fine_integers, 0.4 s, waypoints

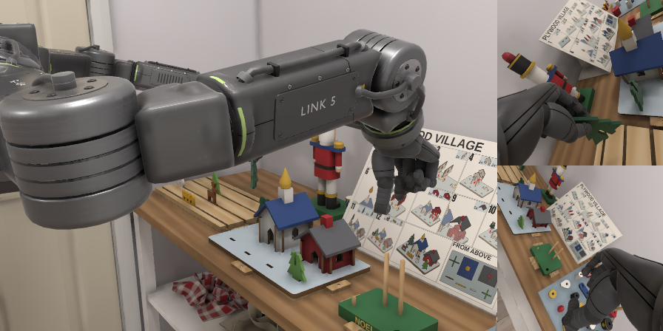R 501 -400 1047, 0 0 -100, 83 56 0, 24, tips 13 14 91, 14 65 91, 5 36 62, -9 34 55, -18 33 50. L 621 335 925, 6 -1 -100, -80 59 -6, 1, tips 13 -31 104, 20 -44 105, 5 -44 105, -9 -36 47, -18 -35 43. Base. Camera 114 -908 1280, 35 90 -27, 93 -38 -4
50066,-39983,104705,-14706,-27740,68,2442,1317,1354,9100,1353,6482,9112,544,3629,6192,-863,3351,5540,-1813,3266,4967,62073,33475,92514,-13923,27555,-558,104,1324,-3078,10434,2025,-4437,10548,498,-4446,10540,-851,-3600,4723,-1819,-3514,4276,0,0,0

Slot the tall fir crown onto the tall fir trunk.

50061,-39986,104710,-14701,-27732,79,2459,1310,1347,9099,1356,6488,9108,544,3653,6168,-869,3353,5538,-1800,3271,4945,60595,26073,94682,-6830,30049,-652,0,1575,-4682,9832,1807,-3574,10187,429,-3743,10196,-879,-3543,4693,-1790,-3512,4270,-1,4,-2
